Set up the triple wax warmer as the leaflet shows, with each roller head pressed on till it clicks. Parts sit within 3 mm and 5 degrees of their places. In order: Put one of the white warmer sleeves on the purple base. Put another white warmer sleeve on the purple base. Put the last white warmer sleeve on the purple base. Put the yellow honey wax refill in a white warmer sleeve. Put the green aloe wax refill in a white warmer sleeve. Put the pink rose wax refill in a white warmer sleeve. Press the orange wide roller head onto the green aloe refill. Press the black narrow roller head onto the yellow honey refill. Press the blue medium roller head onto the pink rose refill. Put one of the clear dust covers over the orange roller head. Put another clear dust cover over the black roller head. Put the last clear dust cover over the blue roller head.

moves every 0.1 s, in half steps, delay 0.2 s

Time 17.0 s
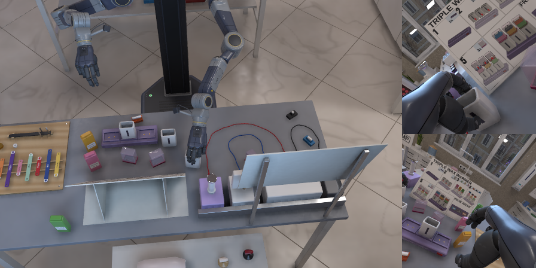C555 R389807533516594471505470405062t515508624i523585625m506585625r490540566l479539560e337806627 L489859471496595469512531594038t515483624i524431625m507430625r490460564l479461558e531804580

Lr500500497l501499498
Lr500500497l500500498
hold
Lt502481497r500499497l500500498
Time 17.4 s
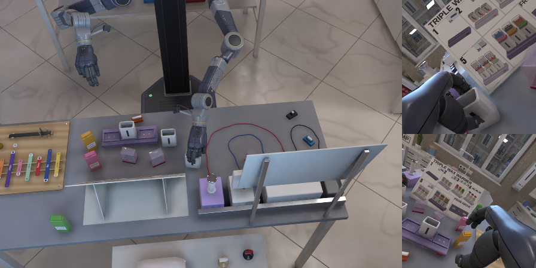C555 R389807533516594471505470405062t515508624i523585625m506585625r490540566l479539560e337806627 L489859471496595469513531594037t515483624i524431625m506431625r490460559l479460553e531804580

hold
L504500502
Lr499499498l500499498
L504500504
hold
Lr500498499
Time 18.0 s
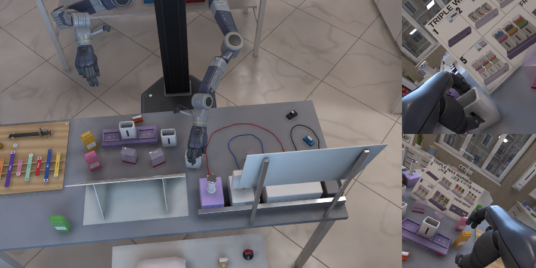C555 R389807533516594471505470405062t515508624i523585625m506585625r490540566l479539560e337806627 L490859471496595469513531594037t515483625i524431625m506431625r490459557l478459551e532804580

hold
R494498506 L502492504
R482498510 L502478504
R462498516e496504534 L498456504498498502500
R438498525e497508552 L492432506500496502500
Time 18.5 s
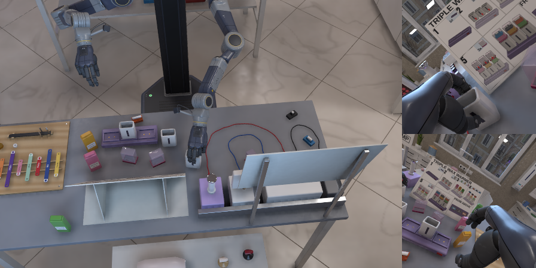C555 R388807534516594471505470405062t515508624i523585625m506585625r490540566l479539560e337806629 L490858471496595469512531594037t515483625i524431625m506431625r490457555l478459551e532804580

R418498533e501514562 L482416514500494500500
R408498537e507516560 L468410526500494500500e510456490
R408498535e509516550 L452418535500494500500t500481496
R416498533500500500500e512526530 L441432543502492500500
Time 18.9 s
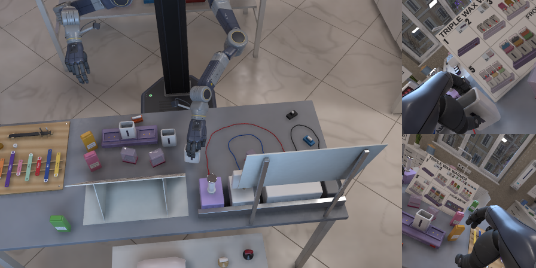C555 R373807539516594471505469405062t515508624i523585625m506585625r490540566l479539560e338809642 L487843473497595469509532594037t515483625i524432625m506431625r490457555l478459551e536796579

R434498525e516536506 L427448549502492500500
R454500519e516534492 L421462553500492500500
R476500510e510520488 L419474555500492498500
L417482557502492498500
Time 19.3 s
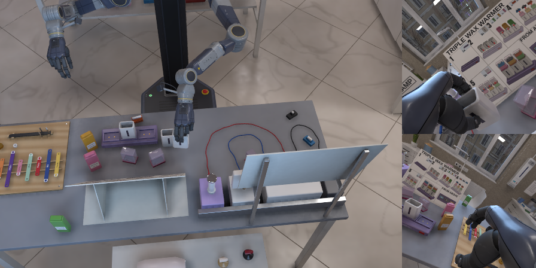C555 R355807545517594470505469405062t515508624i523585625m506585625r490540566l479539560e341816646 L470829484499595469503531595037t514483625i524432625m506431625r490457555l478459551e532791577

L417492559502492500500
R502498504 L417502559502492500500
L419518555502492500500e436504495
L425536553500494500500e434510497
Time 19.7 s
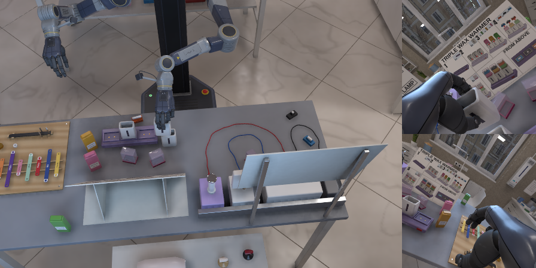C555 R354807546516594471505469405062t515508624i523585625m506585625r490540566l479539560e341817645 L452828496501595470497530595037t514483625i524432625m506431625r490457555l478459551e520790575

L443552543500494500500e446522503
L464564526502494500500e458530506
L484560514502494500500e470526506
L494542506
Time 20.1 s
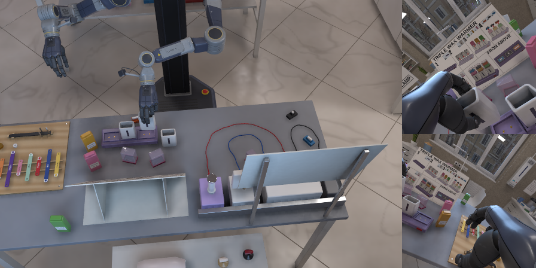C555 R354807546516594471505469405062t515508624i523585625m506585625r490540566l479539560e341817645 L439837504503595470492530595037t514483625i524432625m506431625r490457555l478459551e509794575

L500522504
L502508504
hold
hold
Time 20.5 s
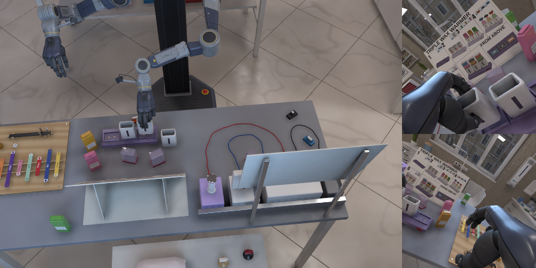C555 R354807546516594471505469405062t515508624i523585625m506585625r490540566l479539560e341817645 L437846505503596471490529595037t514483625i524432625m506431625r490457555l478459551e507797576

hold
L502500500500498500500
L500504500
L500508500500498498500
L500508500500496498500
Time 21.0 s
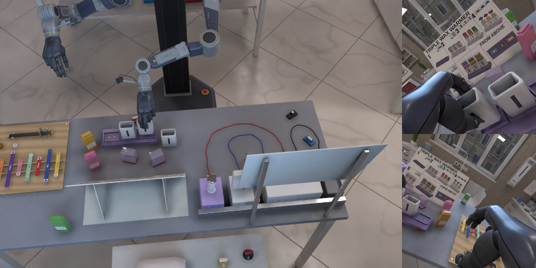C555 R354807546516594471505469405062t515508624i523585625m506585625r490540566l479539560e341817645 L437846505504596471490529595037t514483625i524432625m506431625r490457555l478459551e506798576

L500506500
L502506502
L502508502
L502510502
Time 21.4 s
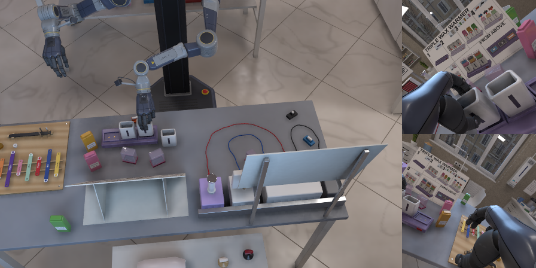C555 R354807546516594471505469405062t515508624i523585625m506585625r490540566l479539560e341817645 L437849504505596471488529595037t514483625i524432625m506431625r490457555l478459551e504798576

L502508504
L502508504
Lt502481497i499508498m500508497
hold
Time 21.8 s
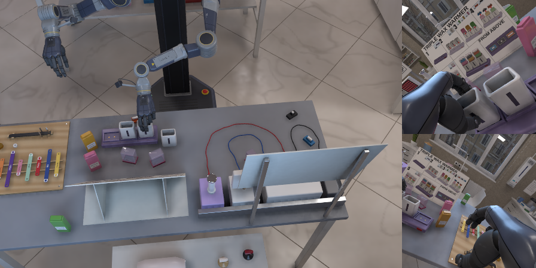C555 R354807546516594471505469405062t515508624i523585625m506585625r490540566l479539560e341817645 L437851504505596472488529595037t514483624i524432625m506431625r490457555l478459551e504800576

hold
Rt500497500i500503500m500503500 Lt501490499i499504499m500504499
L502494502t499500500i500500501m500500501
L502488502t500501500i500498500m500498500
R504498502 L502480502t500502500i500497500m500497500
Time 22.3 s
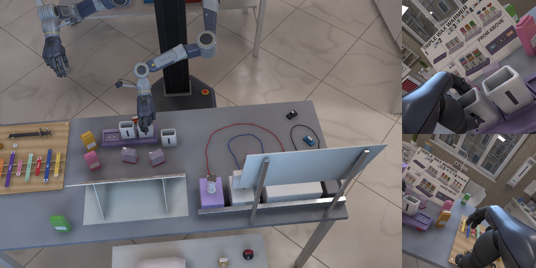C555 R354807546516594471505469405066t515506624i524587625m506587625r490540566l479539560e341817645 L437851504505596471488529595039t515485625i524431626m506431626r490457555l478459551e504800576

R514500498e506514482 L502470502t500503499i500496499m500496499
R528506490500500502500e512524470 L504464504t500506500i500490500m500491500r500501502l500501501
R550512479500500504500 L512446506t500508500i500487500m500487500r500504503l500502505e516474494
R568516473500500506500 L526430510t501504500r500501505l500501504e532466492
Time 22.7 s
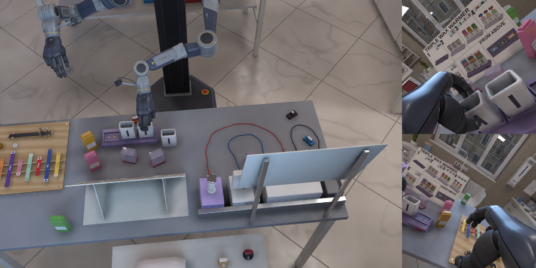C555 R357808544516594471505469405068t515505624i524588625m506588625r490540566l479539560e343819642 L437845504505596471488529595048t514489624i524425625m506425625r490457556l478459551e504797576

R582520469500500506500 L554436523500500502500r500501504e564472493
R592522465498500506500 L582448535498500504500i500498500r500500506l501501504e596486501
R596524463498500508500 L596460539500502504500t500499500l501501504e604492509
R594524463500500508500 L600468539500502504500r500500504e604498519
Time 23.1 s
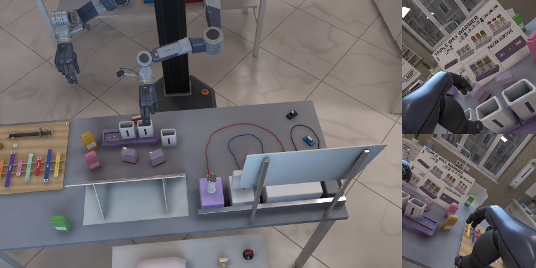C555 R371812538512595471506470405068t515505624i524588625m506588625r490540566l479539560e344821634 L445833508504596471488530595062t515492624i524416625m506415625r490459561l478460555e519792575

R592524463500500508500 L600472539500500504500l500500502e600498527
R592524461500500506500 L598474541500500504500e598496535
R592524463498500506500 L598476541e601500545
R592524463498500508500 L600478541500500504500e599502555
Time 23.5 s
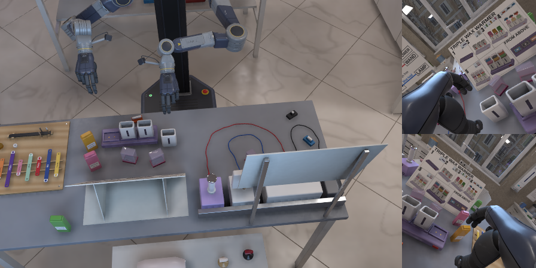C555 R394819528506595471508471405068t515505624i524588625m506588625r490540566l479539560e346820619 L469825517500595470488530595062t515492624i524415626m506415625r490460566l478461560e542791581

R594524463500500508500 L602478541500500504500e593500563
R594524463500500508500 L602476541500502504500e589500573
R592524463498500508500 L600476541500502504500e585502583
R590524463498500506500 L598476541500500504500e577502589
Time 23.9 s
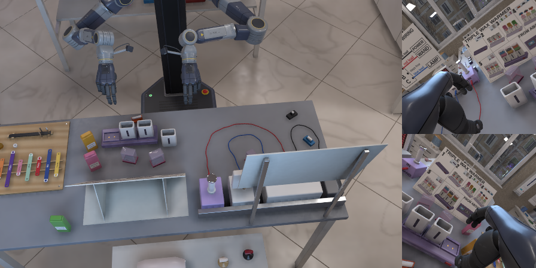C555 R411824520502596471509471405068t515505624i524588625m506588625r490540566l479539560e354819602 L489821525498595469488530594062t515492624i524415626m506415625r490460566l478461560e563791595

R590526463498500506500 L598478541500500504500e571502599
R590526463498500506500 L598476541e563500605
R592526463498500508500 L598476541500500504500e549504609
R590528463498500508500 L598476541e539504612
